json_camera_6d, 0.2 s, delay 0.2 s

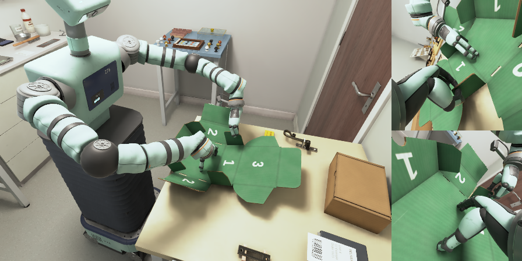R 47 121 900, 1 76 65, 51 -56 65, 81, tips 13 -9 103, 18 89 104, 4 90 105. L 167 20 941, 26 79 56, 25 -61 75, 0, tips 14 -33 90, 16 -44 91, 6 -37 53. Base. Camera 677, 1 -77 -63
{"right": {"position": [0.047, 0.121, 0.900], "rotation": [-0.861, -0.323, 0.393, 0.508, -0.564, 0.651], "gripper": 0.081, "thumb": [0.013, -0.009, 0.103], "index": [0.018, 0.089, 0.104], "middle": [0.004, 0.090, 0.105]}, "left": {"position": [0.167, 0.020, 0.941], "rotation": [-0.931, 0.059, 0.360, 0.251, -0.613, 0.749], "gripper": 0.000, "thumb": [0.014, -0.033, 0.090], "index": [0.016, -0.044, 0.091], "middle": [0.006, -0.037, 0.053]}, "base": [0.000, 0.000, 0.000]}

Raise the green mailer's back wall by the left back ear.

{"right": {"position": [0.045, 0.134, 0.909], "rotation": [-0.861, -0.330, 0.387, 0.508, -0.541, 0.670], "gripper": 0.071, "thumb": [0.013, -0.006, 0.103], "index": [0.018, 0.089, 0.104], "middle": [0.003, 0.085, 0.108]}, "left": {"position": [0.129, 0.012, 0.948], "rotation": [-0.931, 0.059, 0.359, 0.250, -0.613, 0.749], "gripper": 0.000, "thumb": [0.017, -0.048, 0.079], "index": [0.020, -0.028, 0.080], "middle": [0.006, -0.037, 0.053]}, "base": [0.000, 0.000, 0.000]}
